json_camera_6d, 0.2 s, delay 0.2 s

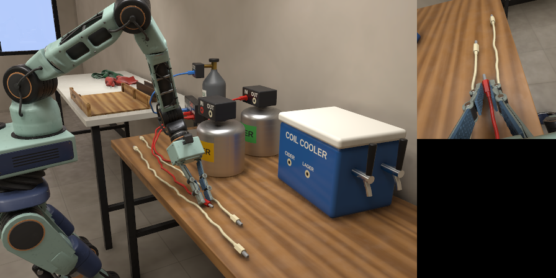R -14 173 1111, 38 90 -24, -80 19 -56, 17. Base. Camera 542, -1 -95 -32
{"arm": {"position": [-0.014, 0.173, 1.111], "rotation": [0.458, -0.402, -0.793, -0.805, 0.192, -0.562], "gripper": 0.017}, "base": [0.000, 0.000, 0.000]}

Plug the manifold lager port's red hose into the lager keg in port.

{"arm": {"position": [-0.014, 0.138, 1.102], "rotation": [0.496, -0.417, -0.761, -0.771, 0.192, -0.607], "gripper": 0.000}, "base": [0.000, 0.000, 0.000]}
